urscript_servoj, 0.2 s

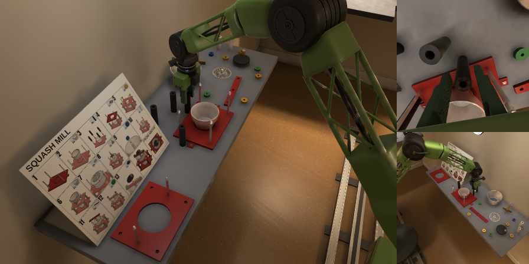R joints 13 44 83 0 53 -16, 946 -200 63, 0 0 -100, 6 -100 0, 38. Torso joints 549. Base. Camera 372 543 855, 40 -57 -72, -81 -58 1
servoj([0.2211, 0.7660, 1.4490, -0.0023, 0.9236, -0.2811])
rq_move(162)
set_torso([0.549])
set_base([0.000, 0.000, 0.0000])

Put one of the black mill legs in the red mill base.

rq_move(255)
